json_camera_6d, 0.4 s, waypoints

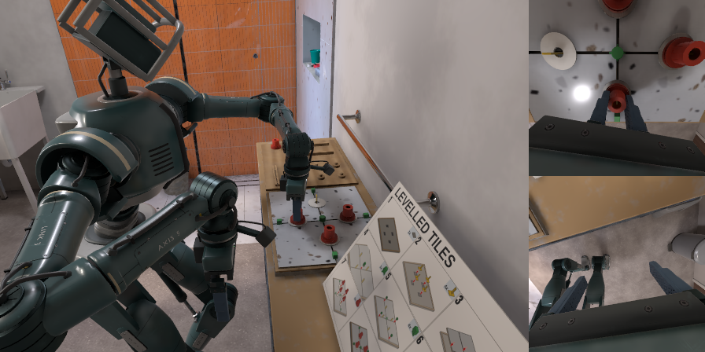R -72 213 697, 4 88 46, 1 46 -89, 110. L 93 105 1048, 5 89 46, -17 46 -87, 27. Base. Camera 635, -5 -89 -46
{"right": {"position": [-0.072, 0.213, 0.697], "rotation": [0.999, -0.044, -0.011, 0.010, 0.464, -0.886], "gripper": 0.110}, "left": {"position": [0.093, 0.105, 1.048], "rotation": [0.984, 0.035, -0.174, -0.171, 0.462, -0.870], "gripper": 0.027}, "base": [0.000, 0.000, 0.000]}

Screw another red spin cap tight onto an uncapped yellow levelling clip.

{"right": {"position": [-0.072, 0.212, 0.697], "rotation": [0.999, -0.041, -0.010, 0.011, 0.476, -0.879], "gripper": 0.110}, "left": {"position": [0.093, 0.105, 1.047], "rotation": [0.800, 0.242, -0.549, -0.598, 0.396, -0.697], "gripper": 0.017}, "base": [0.000, 0.000, 0.000]}
